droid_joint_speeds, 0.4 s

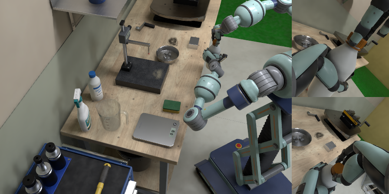R joints 109 -5 -96 90 -106 98 -66, 500 123 246, 0 0 -100, 93 -36 0, 27, tips 17 22 124, 25 65 126, 5 64 125, -10 43 56. L joints 20 50 -42 132 3 -43 123, 511 102 146, 38 -83 -39, -91 -40 -4, 45, tips 13 -13 123, 20 -71 124, 5 -74 124, -12 -80 121. Torso joints 480. Camera -519 1076 1362, 58 -28 -76, -46 -89 -2

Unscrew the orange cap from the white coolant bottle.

[-0.18, 0.48, 0.18, 0.44, -0.29, -0.73, -1.32, 0.87, -0.012, -0.026, 0.013, 0.001, 0.007, 0.003, 0.001, 0.011, 0.007, 0.000, 0.000, 0.000, 0.00, 0.00, 0.00, 0.00, 0.00, 0.00, 0.00, 0.69, 0.004, 0.000, 0.000, 0.000, 0.000, 0.000, 0.000, 0.000, 0.000, 0.000, 0.000, 0.000, 0.000]
